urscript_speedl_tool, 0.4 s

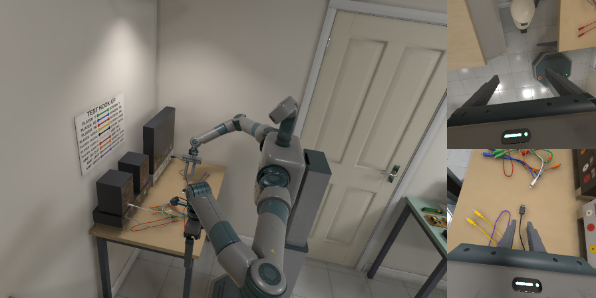R -110 1060 1541, -10 83 -54, -98 0 19, 30. L -9 803 717, 0 100 0, 16 0 99, 128. Base. Camera 1918, 6 46 89, 99 -13 0

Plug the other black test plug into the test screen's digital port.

speedl(in_tool([-0.002, -0.001, 0.005, 0.00, 0.00, 0.00]), a=5) # right
rq_move(196) # right
speedl(in_tool([0.000, 0.000, 0.000, 0.00, 0.00, 0.00]), a=5) # left
rq_move(0) # left
set_base([0.000, 0.000, 0.000])
